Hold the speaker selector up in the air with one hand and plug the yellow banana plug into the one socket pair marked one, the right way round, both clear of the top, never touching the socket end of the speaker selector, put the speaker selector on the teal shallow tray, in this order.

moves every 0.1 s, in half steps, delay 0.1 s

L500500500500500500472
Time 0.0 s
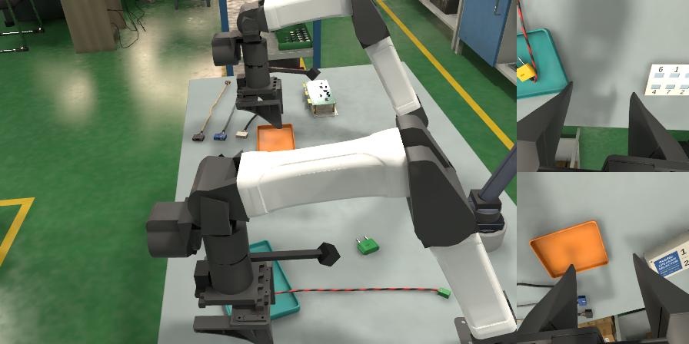C536 R502645508502600499493499400075 L491646362501600501493501400075

R495500495500506498500 L497500506500496500500
R488500487497514496500 L492500517500492500500
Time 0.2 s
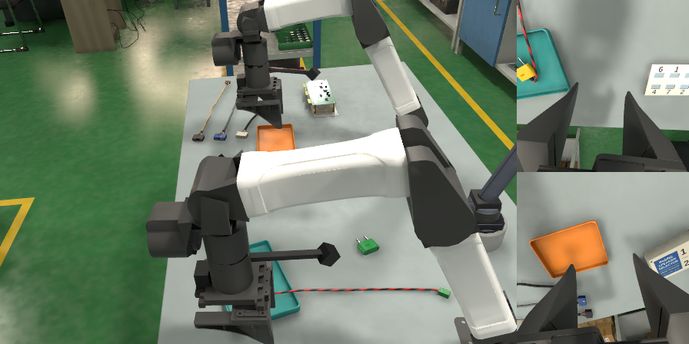C536 R502645508502600499493499400075 L491646362501600501493501400050

R479502481495524497500 L488502528500486500500
R476506471493532495500 L483506541500482500500
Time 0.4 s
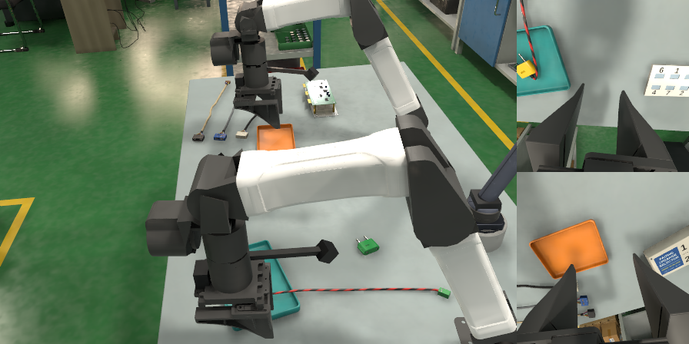C536 R500645507502600498487498401075 L491646363500600501497501400047

R475508463491536493500 L484510545500480500500
R474506457491538493500 L486510544500478498500
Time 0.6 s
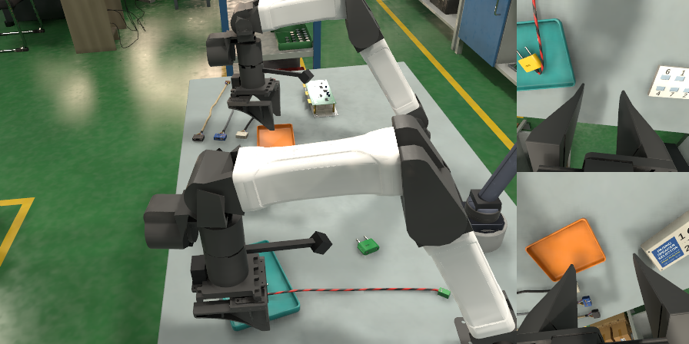C536 R498645505503600496475497403075 L489647367500600501503501400047

R474506455489536495500 L488508546500478498500
R474506457490536497500 L486508546498478498500
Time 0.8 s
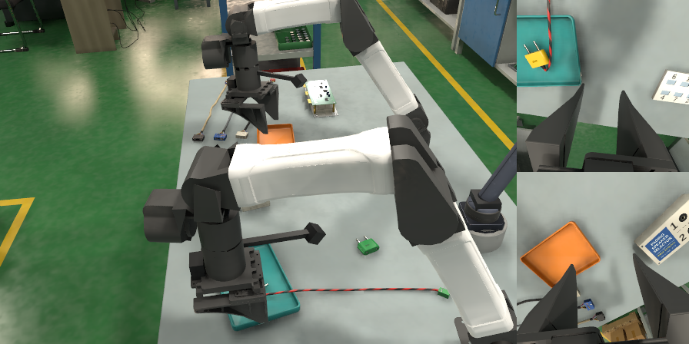C536 R495646501503600493463494407075 L488647371500600501511501401047

R474506459489536495500 L486508546498478500500
R472506457487536496500 L486510546500478498500
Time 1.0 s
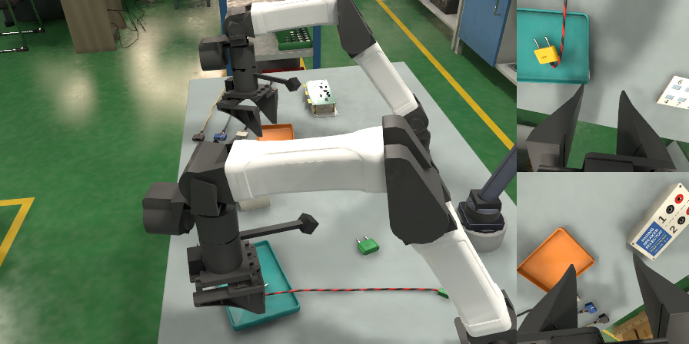C536 R493646498503599489452492413075 L487648376500600501518501402047

R472508457487536494500 L488510546500480498500
R474508457487536494500 L486512546498480498500
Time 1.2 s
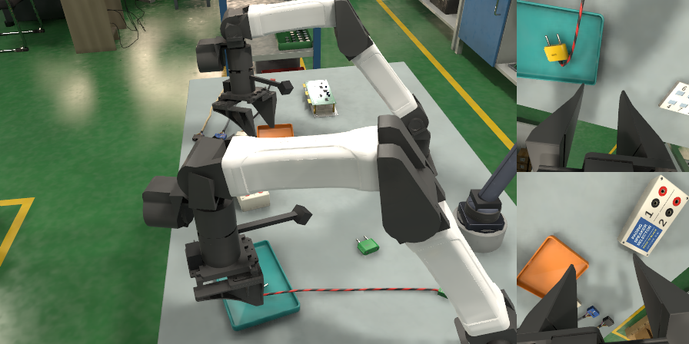C536 R491646494502599485442489420075 L486648380500600501525501403047

R472506457487536492500 L486510546498478498500
R472504457487536492500 L486510544500478498500
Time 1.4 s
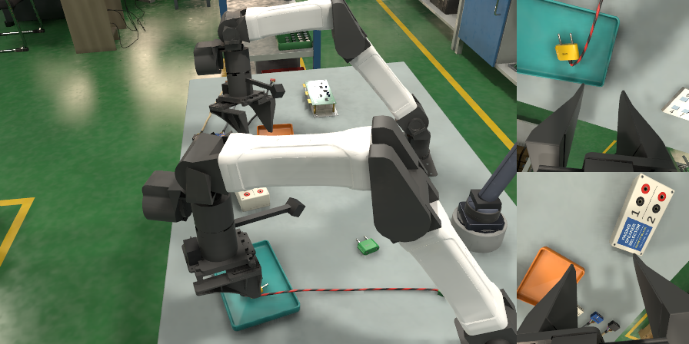C536 R489647491502598481432488428075 L484649384499600501532501405047

R468506458488536489500 L486512544498478498500
R470508456488536487500 L488516544498478498500
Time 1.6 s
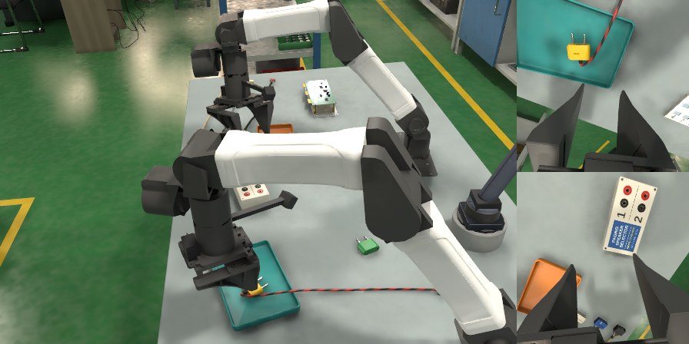C536 R486647487502597477423487437075 L483650388499600501539501408047

R472510455488536486500 L488524544498480498500
R476510455488536484500 L486536542498480498500
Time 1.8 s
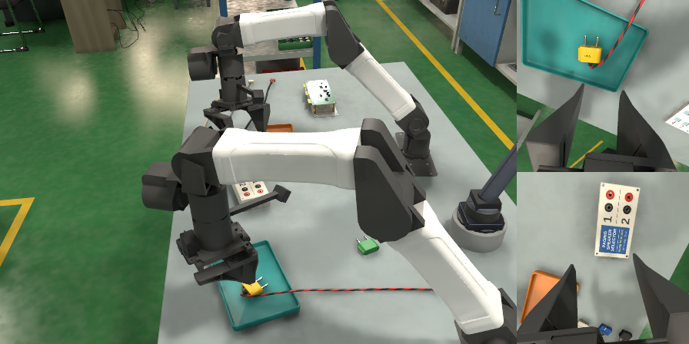C536 R483647483503596474416488448075 L482651393499600501546501411047

R474514457488534486500 L487550534498484498500
R470522460490532487500 L493564519498492498500
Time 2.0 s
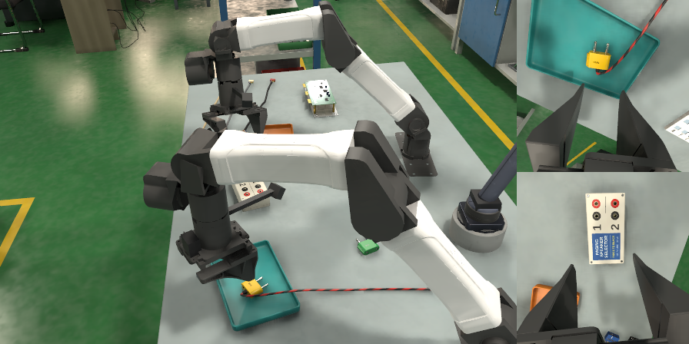C536 R480648480504595470409490459075 L480654397500600500552500414047

R478536471494524487500 L501562504
R485548482500514486500 L506554499
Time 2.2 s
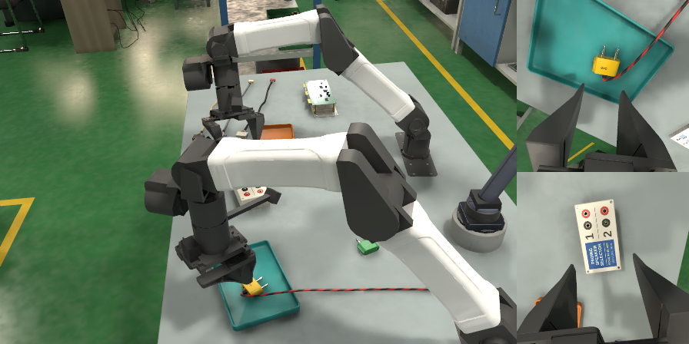C536 R478650477504594467405494469075 L479659398499600501553501415047

R491542491503506490500 L506538501
R493526495 L504522499
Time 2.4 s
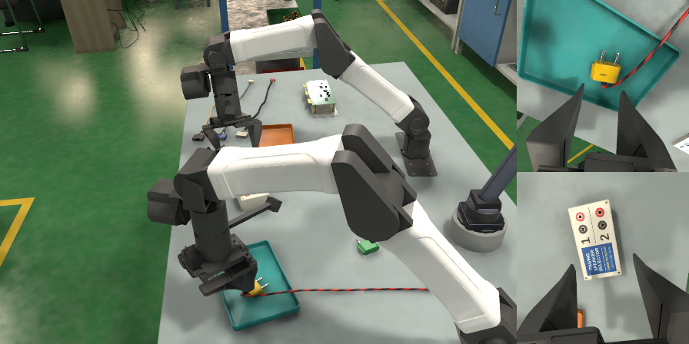C536 R477654476508594467404498472075 L480663398500600501554501416047

hold
L502510500498498498500
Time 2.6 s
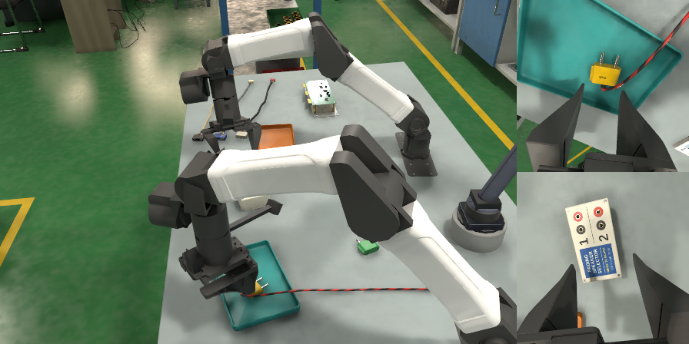C536 R477655476508594468404499473075 L480664398500600500553500415047

hold
hold
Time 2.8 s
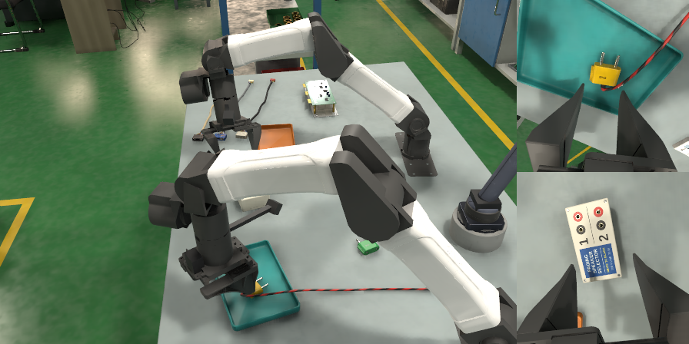C536 R477655476508594468404499473075 L480664398500600500554500416047

R499510496502498502500 L503504506500502502500
R507514495505498503500 L506494511505504505500
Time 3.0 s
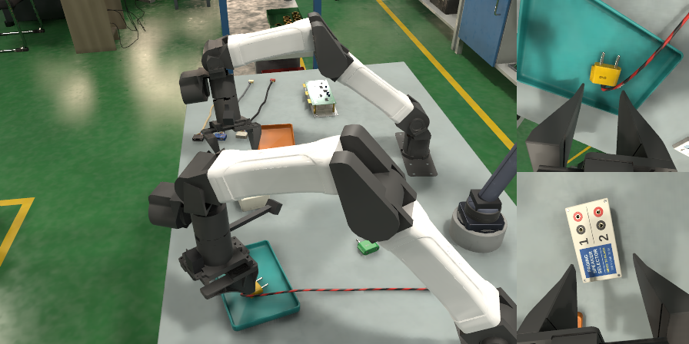C536 R477655476508594468404499473075 L480664398500600501554500416047

R516522496506498503500 L512490513507506509500
R518518496507498505500 L514484514510506511500
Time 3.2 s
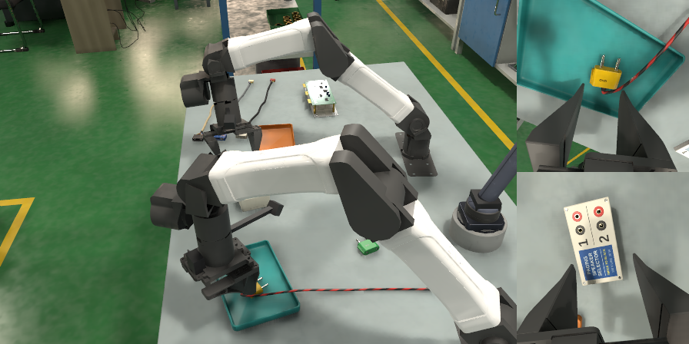C536 R478658475509595469404500472075 L481665399500600502553501415047

R509506495 L510482513
L503484510505504507500
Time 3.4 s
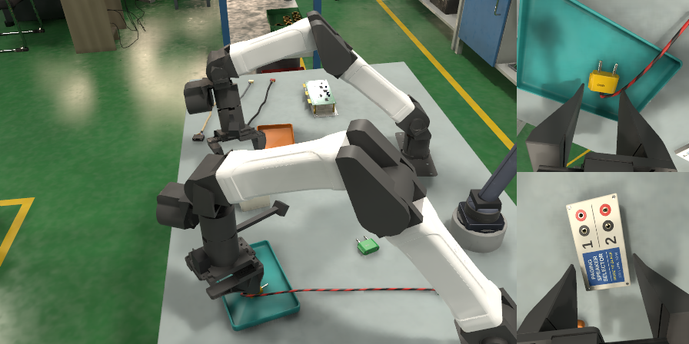C536 R480662475509595470404500471075 L482665399498600504552504415047

hold
hold
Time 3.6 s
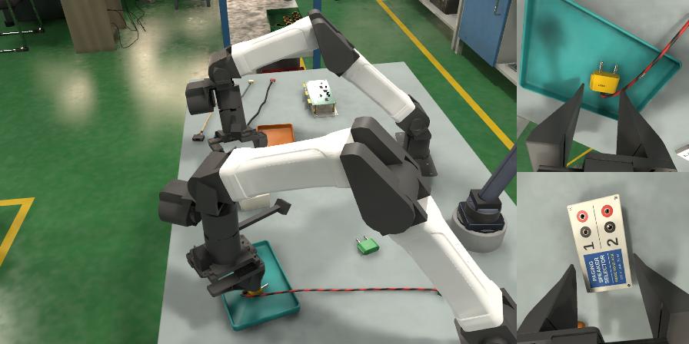C536 R480662475509595470404500471075 L482664400496600504551505414047

R498490500 L501494506
R496496503499500506500 L503506504502500500500
R496504503497500506500 L502518500502498498500
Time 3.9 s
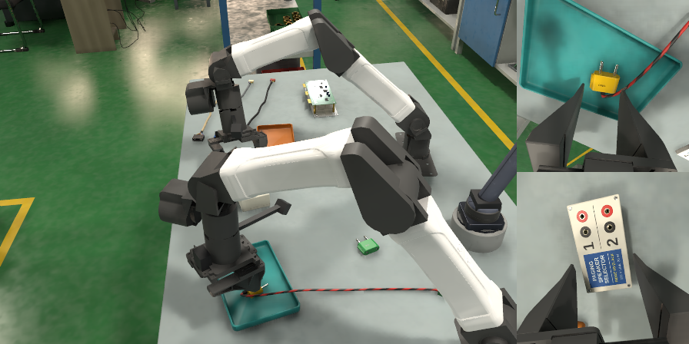C536 R480662475509595470404500471075 L482664400496600504551505414047

R498520500497500505500 L502522500501498496500
R500534500498500502500 L503526504
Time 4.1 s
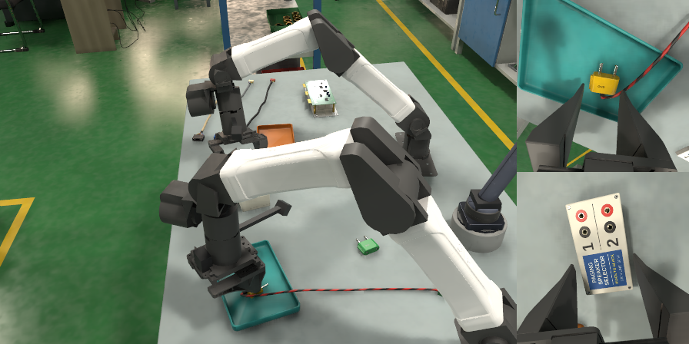C536 R480664475508595470404499471075 L482665399497600504552505415047

R500536500 L502530502
R500534500500500500500 L502534500500500498500
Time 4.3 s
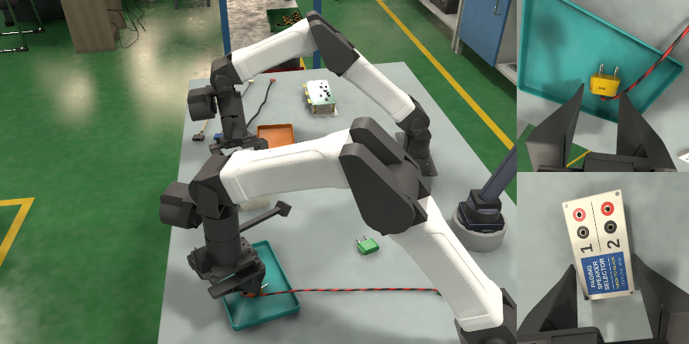C536 R481667475508595470404499471075 L482666400497600505552506415047

R502530500 L504530501
R502526502 L504526499
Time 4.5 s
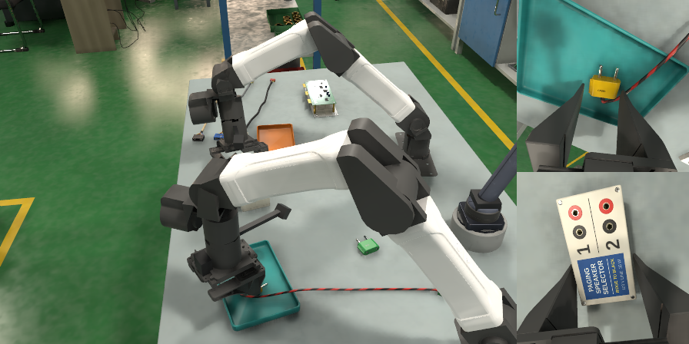C536 R480669475507595470404498471075 L482668400496600505551506414047

R505524503
R504520501 L502518500
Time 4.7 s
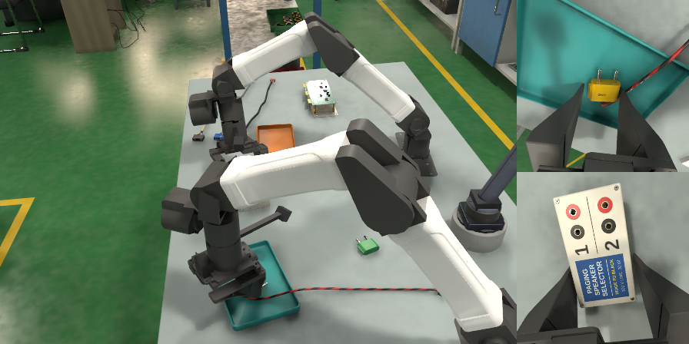C536 R480670475507595470404497471075 L482669400496600505551506414047

hold
hold
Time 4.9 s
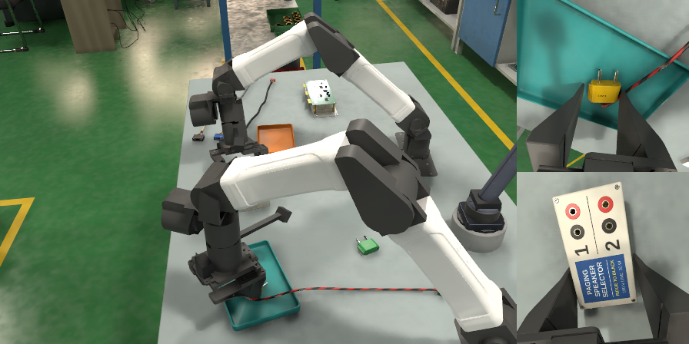C536 R480671475507595470404498471075 L482669400496600505552506415047

L502516500
hold
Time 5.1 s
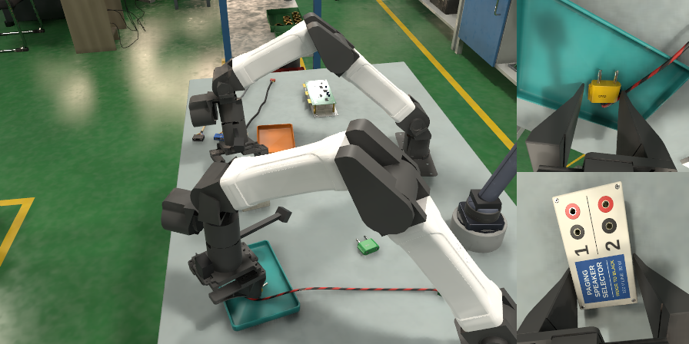C536 R480671475507595470404498471075 L482669400496600505552506414047

hold
R502516500500500498460 L502516502499500496460
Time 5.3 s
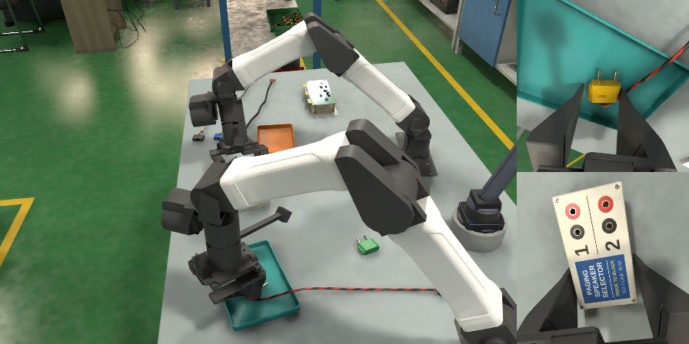C536 R480671475507595470404498471075 L482669400496600505552506415047

R502516502500500498460 L502516500499500496460
R505516503499500496460 L502516500499500496463
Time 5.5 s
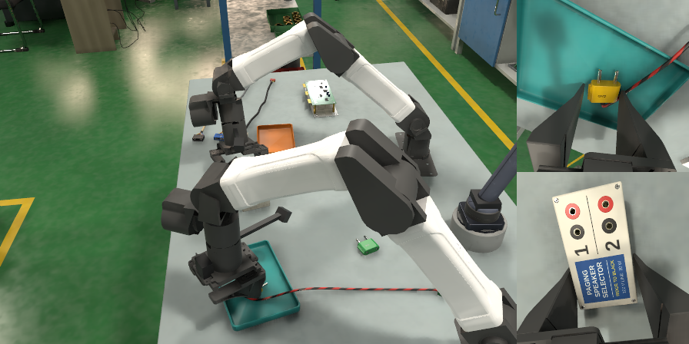C536 R480671475507595470404497471073 L483669400496600505552506414037

R504516499499500496490
R504516499500500498490
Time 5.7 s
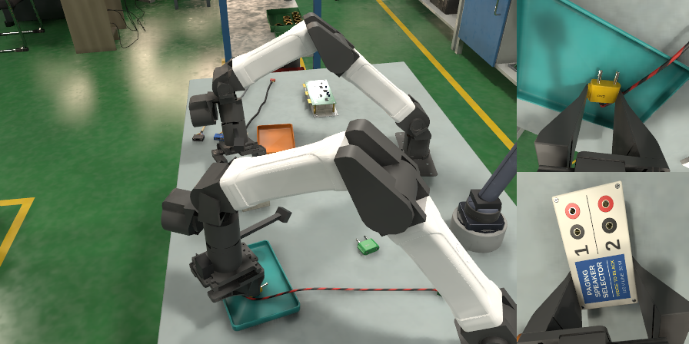C536 R480671475507595470404498471065 L483669400497600505551506414037

R502514502500500498490
R504516501
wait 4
R501488496498502498500 L501480508498502502500
R501462490496502499500 L500444514495506509500
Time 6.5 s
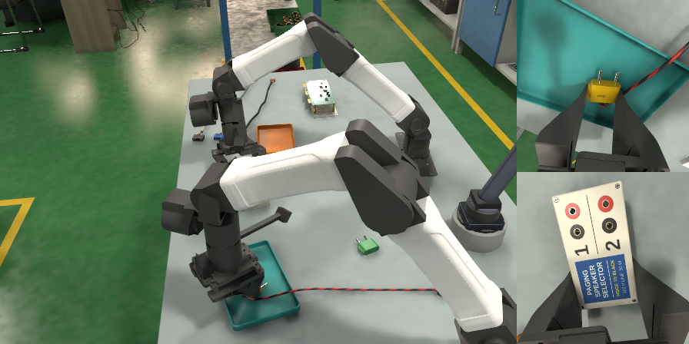C536 R480671475507595470404497471065 L483669400497600505552506415037

R499440490494504499500 L501410524492512517500
R494426487492506501500 L503388536491516525500
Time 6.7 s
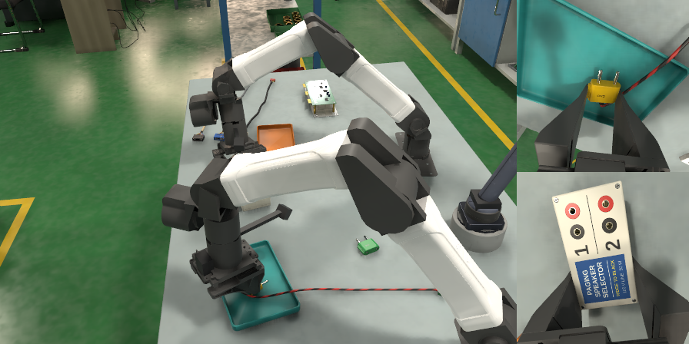C536 R481670474509595470404500471065 L483667400496600503550504414037

R495418478488510500500 L508388541490520532500
R500416474486512498500 L512406541489520534500
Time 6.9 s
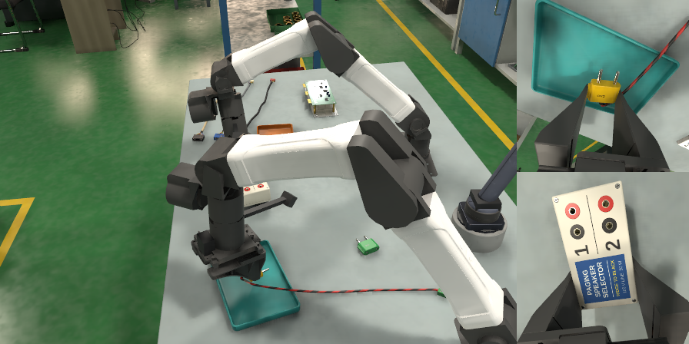C536 R481666474510595469404501473065 L484659403491600499546504411037

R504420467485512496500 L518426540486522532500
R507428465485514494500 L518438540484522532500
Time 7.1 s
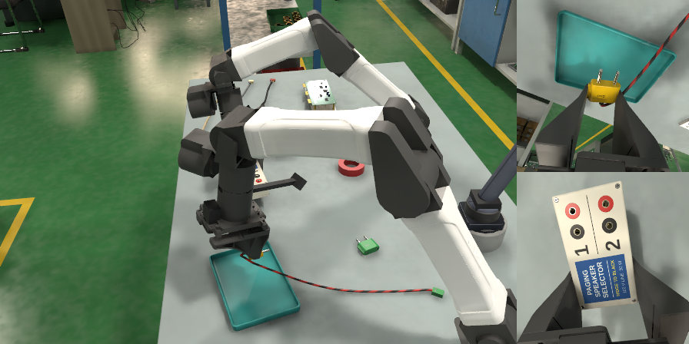C536 R482661473511593466403503477065 L485650408480598496539505408037

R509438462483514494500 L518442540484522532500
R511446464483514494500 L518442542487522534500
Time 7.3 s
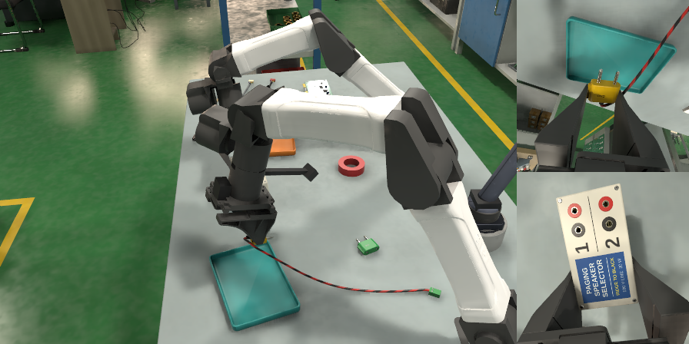C536 R482658471513592463402506481065 L487646412471595493532502405037

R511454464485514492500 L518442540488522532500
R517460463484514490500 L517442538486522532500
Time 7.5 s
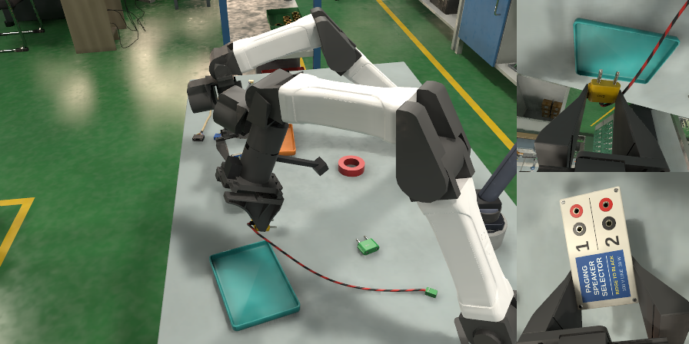C536 R483655468514590460401508485065 L489642416461592490525500403037

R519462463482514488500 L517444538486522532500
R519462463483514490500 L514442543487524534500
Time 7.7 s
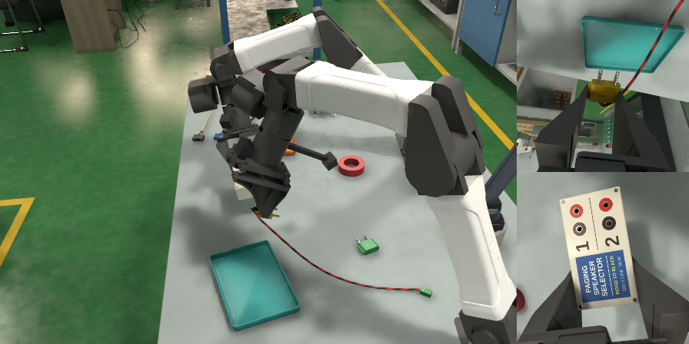C536 R484654466515589456401512489065 L491637419452587488518496402037

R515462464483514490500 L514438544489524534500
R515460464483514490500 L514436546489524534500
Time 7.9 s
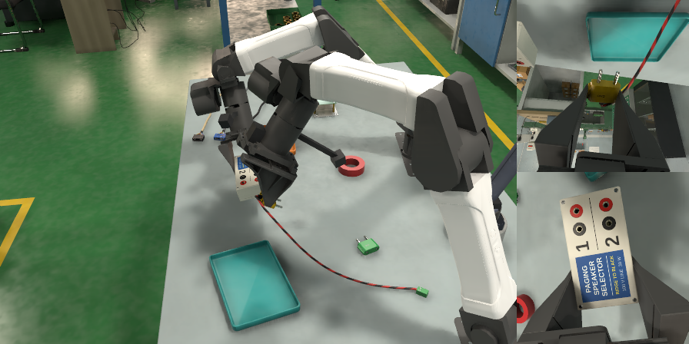C536 R485653464517586453402516493065 L492634423444582487511492401037

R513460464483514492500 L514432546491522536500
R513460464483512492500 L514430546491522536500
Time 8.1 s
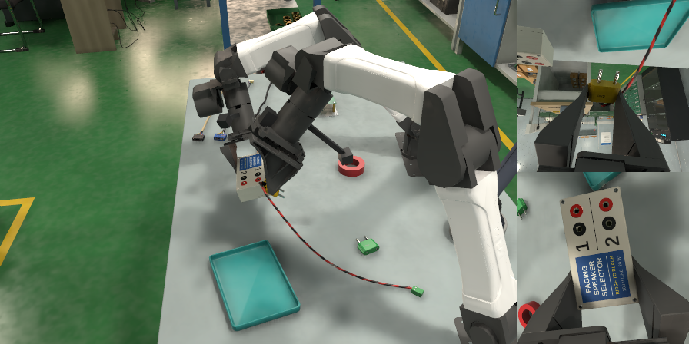C536 R487652461519584449402521497065 L494630427435575487504487401037

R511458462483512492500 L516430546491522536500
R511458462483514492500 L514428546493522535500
